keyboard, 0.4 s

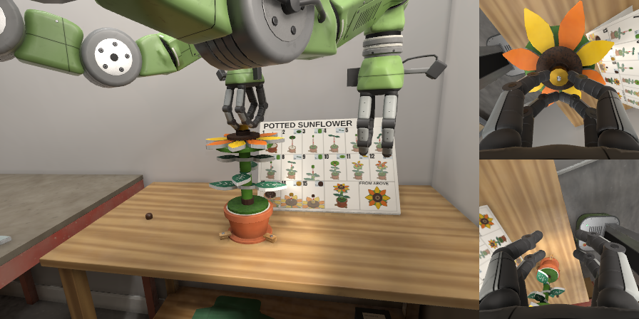R 239 123 505, 0 100 0, -48 0 -88, 49, tips 18 -33 147, 18 32 147, -18 32 146, -18 -32 147. L 13 99 703, 0 100 -1, 71 0 71, 21, tips 19 18 145, 18 -19 146, -18 -5 141, -18 6 141. Base. Camera 402, -2 26 97, 100 7 0

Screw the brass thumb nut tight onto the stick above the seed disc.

L> a13 s4 e46 x15 index 1 0 -1
